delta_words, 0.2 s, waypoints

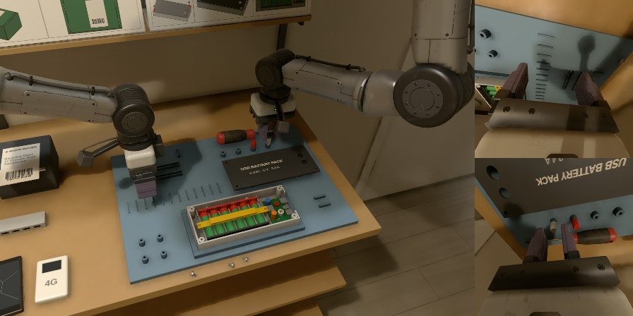R 106 620 743, 0 100 0, -95 0 -32, 27. L -172 608 567, 0 100 0, -32 0 95, 82. Base. Camera 688, 3 69 72, 100 -4 0

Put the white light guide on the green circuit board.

R right 1 down 11 away 2 tipaway 0 close 6 B500500500
